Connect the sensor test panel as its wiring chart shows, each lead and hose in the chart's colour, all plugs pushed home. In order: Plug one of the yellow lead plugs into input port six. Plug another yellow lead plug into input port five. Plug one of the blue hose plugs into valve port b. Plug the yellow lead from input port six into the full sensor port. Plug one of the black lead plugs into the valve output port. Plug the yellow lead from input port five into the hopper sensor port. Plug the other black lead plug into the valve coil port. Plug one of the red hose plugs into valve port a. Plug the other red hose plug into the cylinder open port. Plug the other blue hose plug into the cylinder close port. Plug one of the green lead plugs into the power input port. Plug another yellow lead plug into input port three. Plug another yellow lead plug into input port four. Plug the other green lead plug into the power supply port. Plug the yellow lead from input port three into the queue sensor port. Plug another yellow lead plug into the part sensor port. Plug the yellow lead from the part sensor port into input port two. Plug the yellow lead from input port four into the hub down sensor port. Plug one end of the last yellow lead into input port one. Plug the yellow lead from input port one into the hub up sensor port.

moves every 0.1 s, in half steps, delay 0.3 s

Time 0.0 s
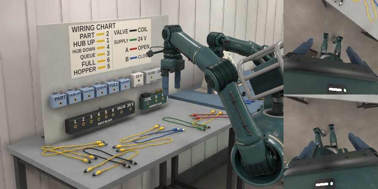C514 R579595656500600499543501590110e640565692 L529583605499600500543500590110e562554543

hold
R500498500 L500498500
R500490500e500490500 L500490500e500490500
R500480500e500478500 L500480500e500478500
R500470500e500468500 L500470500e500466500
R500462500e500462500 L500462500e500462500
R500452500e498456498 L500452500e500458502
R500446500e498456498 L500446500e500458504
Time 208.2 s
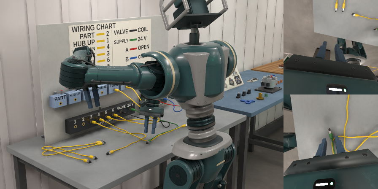C514 R509659697489597477410500543027e573596755 L452605627519597483567500574027e444556561

R498536496500498500500
R500528500
R500520500500500500472
R498510502
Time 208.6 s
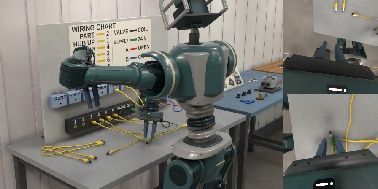C514 R508666695490597477409500541027e571598753 L452605626519597483567500574027e444556561

hold
R498500500
hold
hold
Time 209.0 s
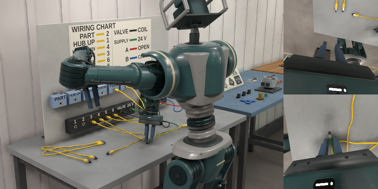C514 R508669695490597477409500541013e571600753 L452605626519597483567500574027e444556561

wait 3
R502470502500498500500
R505436507500496500500
R518406520500484500500
R534392536500470500500
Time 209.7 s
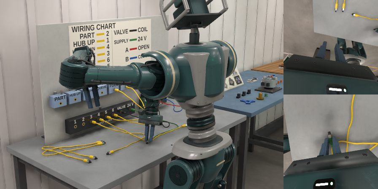C514 R508666695490597476409500541013e571599753 L452605627519597483567500574027e444556561

R548388552500456500500
R557394563500444498500
R556404571500430498500
R551414575500418498500
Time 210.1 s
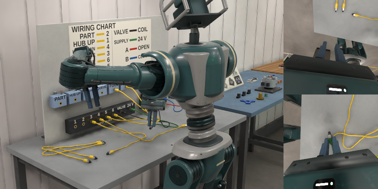C514 R515645702494597475402499522013e578587759 L452605626519597483567500574027e444556561

R543426576500412498500e529450508
R537438575500410500500
R530448572500408500500
R528454570500408498500
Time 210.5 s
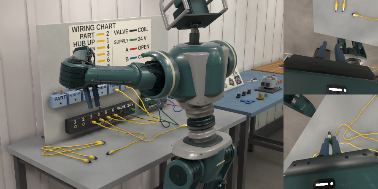C514 R526627716508597476405500467013e588575762 L452605626519597483567500574027e444556561

R524456571500410498500
R524456571500410500500e508468501
R520460569500410500500e512444499 Le500500500
R512464568500410500500e514436498
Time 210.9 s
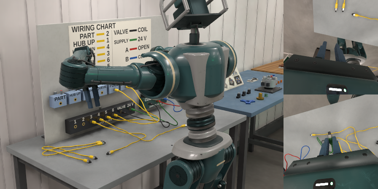C514 R532616731522597486446500416013e590570762 L452605627519597483567500574027e444556561

R502470567500410500500e505444495
R494476564502408500500e505458495
R487484559502408500500e502476496
R479488554500410500500
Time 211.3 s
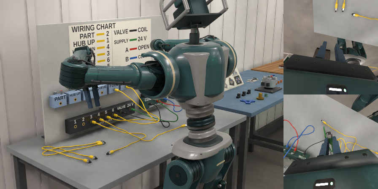C514 R535609745526597501507499400013e593558762 L452605626519597483568500574027e444556561

R473494553500410500500
R468498553500408500500
R464500550500408500500
R460502548500410500500
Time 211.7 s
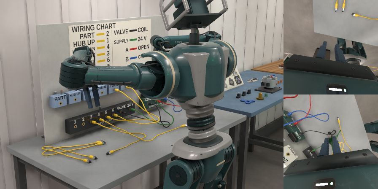C514 R531606757519597517567500425013e593556761 L452605626519597483567500574027e444557561

R458504545502410500500e508498499
R459504543502410500500e510498499
R459504543500414500500e508510501
R459506541500418500500e502518502
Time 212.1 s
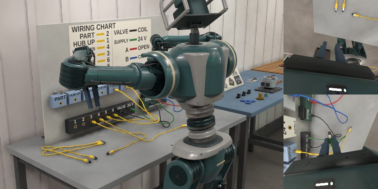C514 R523606767505596526598500482013e594556761 L452605626519597483567500574027e444557561

R457510541500422500500
R457512541502428500500
R453520543502438500500
R451526542500450502500
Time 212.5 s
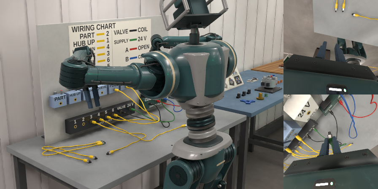C514 R515608776489596524591500540013e594559762 L452605627519597483567500574027e444557561

R455530537500466502500
R464528532502480500500
R478516517502490500500
hold
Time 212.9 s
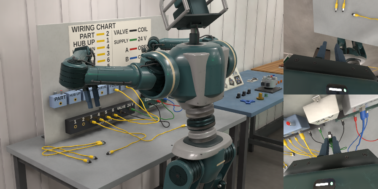C514 R505613785481596519571500571013e589562762 L452605627519597483567500574027e444557561

hold
R502500500
hold
hold
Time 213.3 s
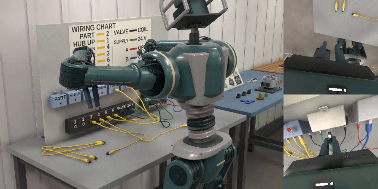C514 R502615787480596519567500574013e586563762 L452605626519597483567500574027e444557561

hold
R497500508500498500500
R494498515
R492500515
R493500509
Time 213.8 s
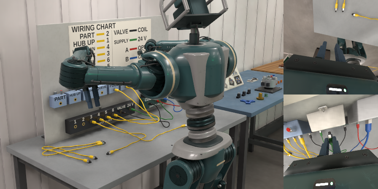C514 R502615788480596519567500574013e586563762 L452605626519597483567500574027e444557561

R493500507
R489498509
hold
hold
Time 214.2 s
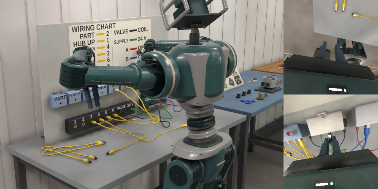C514 R501615790480596518567500574013e584563762 L452605626519597483568500574027e444557561

hold
R487500510
R484500512
hold
hold
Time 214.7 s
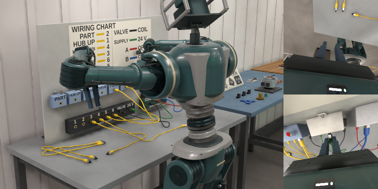C514 R501615790482597517567500574013e583563762 L452604626519597483568500574027e444557561

R493500505
R502500498
R504500497
R502498496
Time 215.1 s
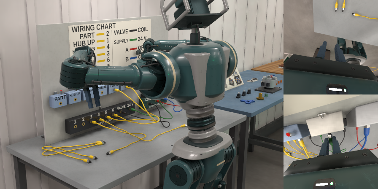C514 R501615790481597517567500574013e583563762 L452605626519597483567500574027e444557561

hold
hold
hold
hold
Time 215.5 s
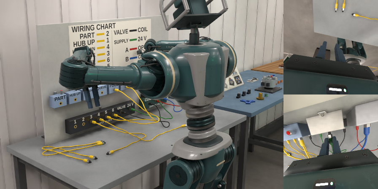C514 R502615790480596519567500574013e585563762 L452605626519597483567500574027e444557561

R502500498
hold
hold
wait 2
R504500497
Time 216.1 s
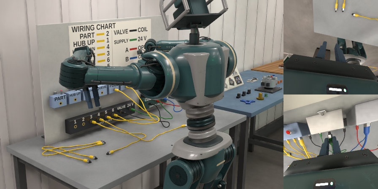C514 R502615789480596519567500574013e585563762 L452605627519597483567500574027e444557561

R509500493
hold
hold
hold
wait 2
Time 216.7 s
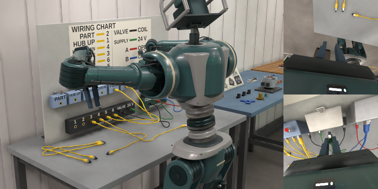C514 R503615789480596519567500574013e587563762 L452605627519597483567500574027e444557561

R496498502
R491496505
R489498507
R491498507
R493500507
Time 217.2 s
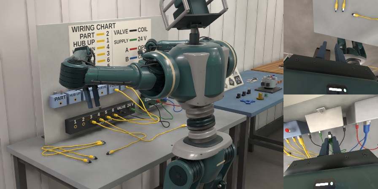C514 R502614789480596518567500574013e586563762 L452605627519597483567500574027e444557561

R493500507
hold
R495500505
hold
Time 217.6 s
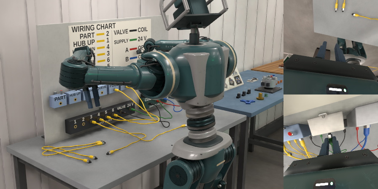C514 R501614790480596518567500574013e584563762 L452605626519597483567500574027e444557561

hold
R495500505
R493500507
hold
R493502507
hold
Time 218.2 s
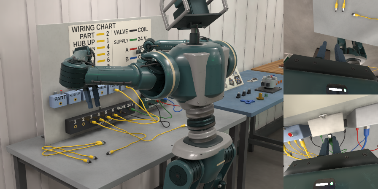C514 R501614790480596518567500574013e583563762 L452605626519597483568500574027e444557561

hold
R493502507
hold
R489500511
R486500512
hold
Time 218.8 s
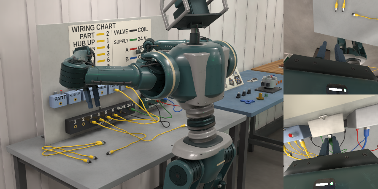C514 R501614791480596518567500574013e583563762 L452605626519597483567500574027e444557561

hold
hold
hold
hold
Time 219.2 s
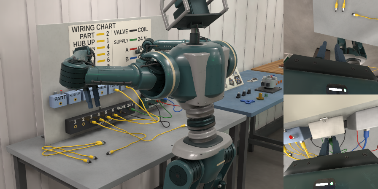C514 R500614791481597518567500574013e581563762 L452605626519597483567500574027e444557561

R491500507
hold
R498500504
R504502498
R504500497
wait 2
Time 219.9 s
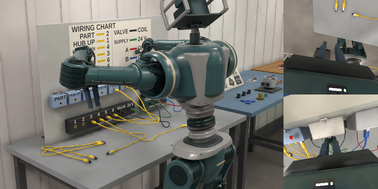C514 R500614791480596518567500574013e582563762 L452605626519597483567500574027e444557561

R504500497498500498511
hold
hold
R500500500
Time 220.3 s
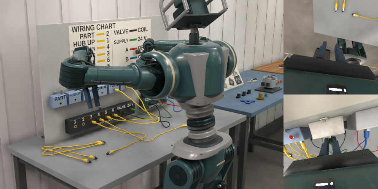C514 R500614791480596519567500574014e583563762 L452605627519597483567500574027e444557561

R500498498 L500504504500498500500
R512482487498500498500 L506518517503484504500
R529462475495500493504 L512536534507464511500
R556450454489500489500 L518556553508444517500
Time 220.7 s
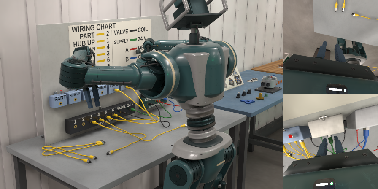C514 R500614791480596518567500574024e583563762 L452605627519597483567500574027e444557561

R576454435484500484500e551474498 L520570565510428521500
R592470424482502480500e555478496 L522576571509420523500
R599488417483502478500 L523578573507418527500
R599500415482500480500 L524580571503420527500
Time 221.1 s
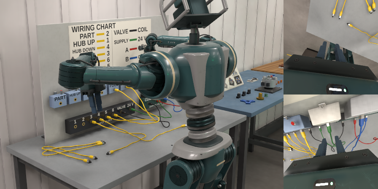C514 R511605782487598511567500574028e590559762 L455616637513599494536501593027e442557565

R601502415480500480500 L524580571499420526500
R601502415480502480500 L522580567495418526500e472508646
R599502415480502480500 L523584563491420525500e487522660
R596502419482500480500 L520592553489426521500e501544645
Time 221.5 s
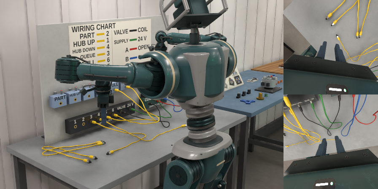C514 R531604764501600499567500574028e604559760 L460632651496600498478501597027e435557586

R587502426482500480500 L516594538488434517500e509556614
R570502438486500484500 L510582519491454511500
R550502456489500489500 L503562506495474507500
R527500477 L500532500
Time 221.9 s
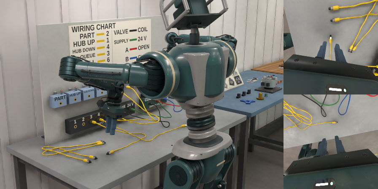C514 R550604747514598487567500574028e616561757 L464651662485598484431501572027e434565615

L498512498
L500500500500500500500
L500500500
hold
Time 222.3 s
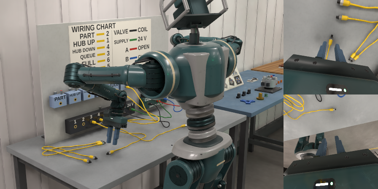C514 R557604741519597483567500574028e620562755 L464660663484597480423500564027e435570620

hold
hold
L498516498
L498534498500502500500
L498544498
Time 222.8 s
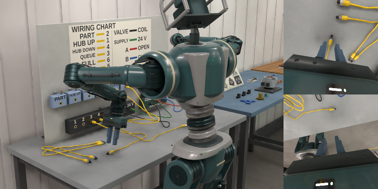C514 R557604741519597483567500574028e620562755 L464660663484597480423500563027e435570620

L498542500502502500500
L500534500
L500524500
L500512500
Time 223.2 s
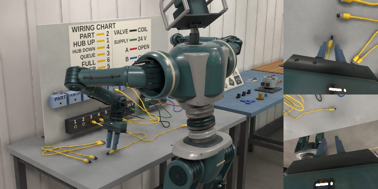C514 R557604741519597483567500574028e620562755 L464667663483597480423500564027e436575621

L500504500
L500502500500500500473
hold
hold
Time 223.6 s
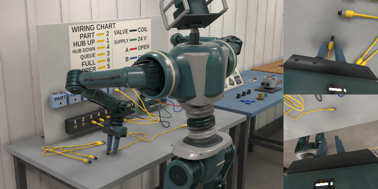C514 R557604741519597483567500574028e620562755 L464670663483597481424500565027e436577622

hold
hold
hold
hold
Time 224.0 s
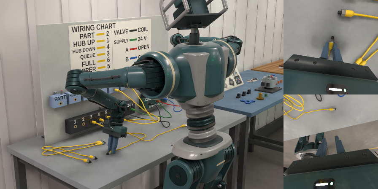C514 R557604741519597483567500574028e620562755 L464670663483597481424500565012e436577622

hold
L500472500
L500438502500504500500
L497400510500514500500
L496380516498524500500e495422487
Re500496500 L495366524498534500500e501414492
R500500500 L495366528500540500500e504418486
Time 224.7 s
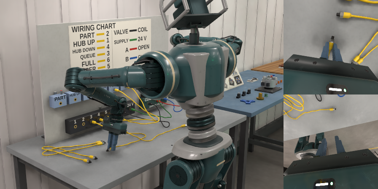C514 R557604741519597483567500574028e620562755 L464662663483597481425499566012e435570620

L494366530500544500500e508424487
L494372536498548500500e511432491
L495384562500558500500e517444512
L497410588500568500500e520458535
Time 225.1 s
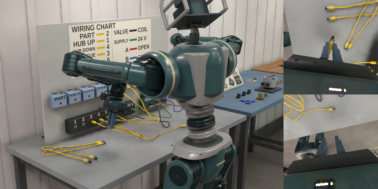C514 R557604741519597483567500574028e620561755 L463635668479597486444499583012e436553617

L502448617500574500500e524480565
L504480633500574500500
L505500640502572500500
L505506642502572500500
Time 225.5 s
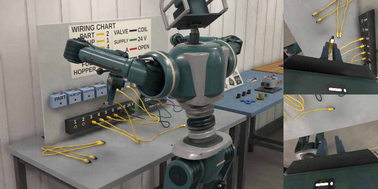C514 R557604741519597483567500574028e620561755 L463612686474597498492500600012e440544623

L502512633502568500500
L495518622502562500500
L480526602502548500500
L466532579504534500500
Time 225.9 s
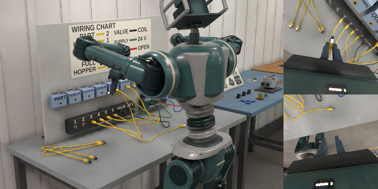C514 R557604741519597483567500574028e620561755 L464612711476597508537501593012e447548641

L461534556504522500500
L465532538502514500500
L478520519
hold
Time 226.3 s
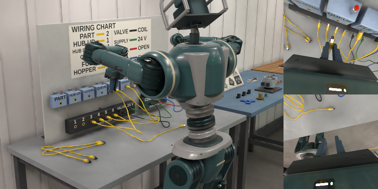C514 R557605741519597483567500574028e620561755 L460617731480597516564500577012e452556650

hold
hold
hold
hold
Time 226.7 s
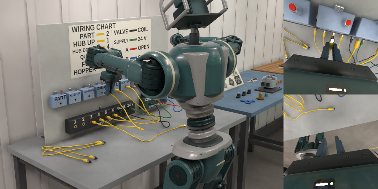C514 R557605741519597483567500574028e620561755 L456620735481597518567500574012e453558652

L500500500500502500500
hold
L500502500500500500500
hold
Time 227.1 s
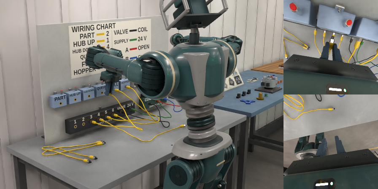C514 R557605741519597483567500574028e620561755 L456620735481597518567500574012e453558652

L500500500
hold
hold
hold
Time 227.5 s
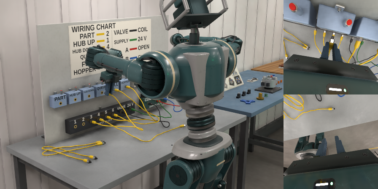C514 R557605741519597483567500574028e620561755 L456620735481597518568500574012e453558652

hold
L490500503
L479498504
L481500506
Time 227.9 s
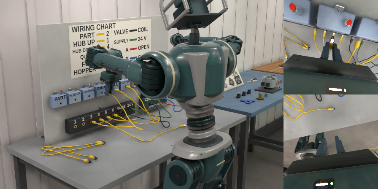C514 R557605741519597483567500574028e620561755 L456620735481597518567500574012e453558652

L487500507
L493500507
L491500507
hold
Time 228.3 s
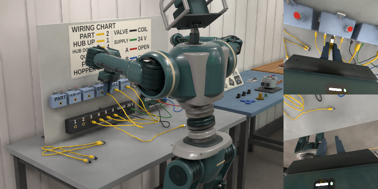C514 R557604741519597483567500574028e620561755 L453620736481597518567500574012e453559652

L493500505
hold
hold
L491500507
